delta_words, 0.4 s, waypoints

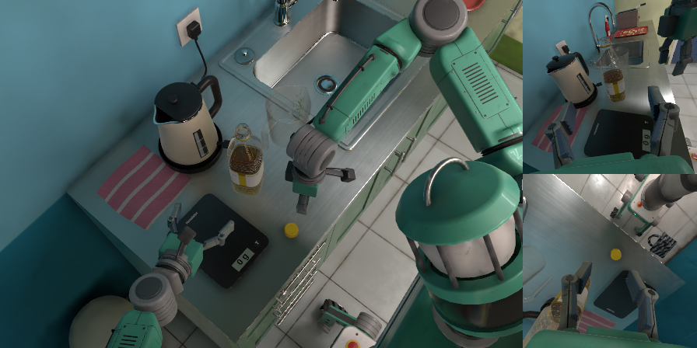R 77 1004 455, 1 100 1, -27 1 -96, 56. L -141 937 383, 33 34 88, 94 0 -35, 102. Base. Camera 1182, -2 89 46, 100 2 0

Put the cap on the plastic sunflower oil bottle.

R left 29 down 76 near 20 ccw 34 L right 17 down 24 near 3 tipnear 2 ccw 4 tipleft 1 B500500500
